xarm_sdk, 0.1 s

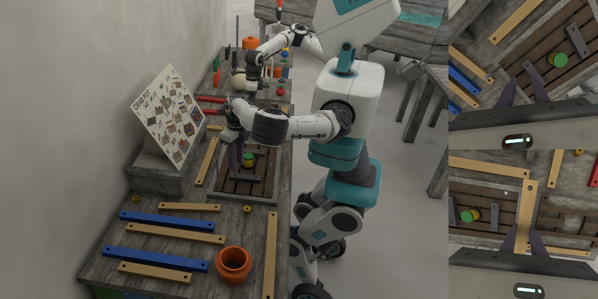R 433 -49 173, 0 0 -100, 25 -97 0, 31. L 369 274 129, 0 -1 -100, -27 -96 1, 38. Base. Camera -17 1189 900, 35 -74 -58, -91 -43 -1
right.set_servo_cartesian([432.8, -49.3, 173.0, -179.9, -0.3, 14.4])
right.set_gripper_position(206)
left.set_servo_cartesian([368.6, 273.9, 129.4, 179.2, -0.3, -15.4])
left.set_gripper_position(255)
base.move(0.0, 0.0, 0.0)

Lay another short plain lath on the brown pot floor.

right.set_servo_cartesian([413.1, -18.8, 211.9, -180.0, 0.0, 14.4])
right.set_gripper_position(110)
left.set_servo_cartesian([373.3, 337.5, 129.0, 179.8, 0.0, -15.4])
